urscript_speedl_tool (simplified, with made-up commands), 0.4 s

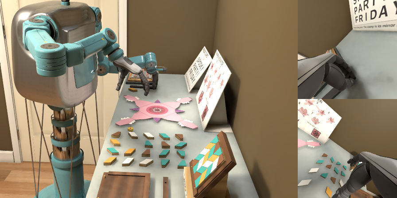R -53 476 1250, 0 100 0, 96 0 -28, 96, tips 15 -12 123, 21 106 124, 4 106 125. L 52 718 1955, 0 100 0, -13 0 -99, 18, tips 15 -30 124, 23 -62 125, 6 -62 125. Base. Camera 733, 1 38 93, 100 -3 0

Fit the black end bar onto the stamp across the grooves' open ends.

right: speedl(in_tool([0.000, 0.000, 0.000, 0.00, 0.00, 0.00]), a=5)
right: rq_move(0)
right: set_thumb([0.000, 0.000, 0.000])
right: set_index([0.000, 0.000, 0.000])
right: set_middle([0.000, 0.000, 0.000])
left: speedl(in_tool([0.000, 0.000, -0.070, 0.00, 0.00, 0.14]), a=5)
left: rq_move(247)
left: set_thumb([0.000, 0.000, 0.000])
left: set_index([0.000, 0.000, 0.000])
left: set_middle([0.000, 0.000, 0.000])
set_base([0.000, 0.000, 0.000])
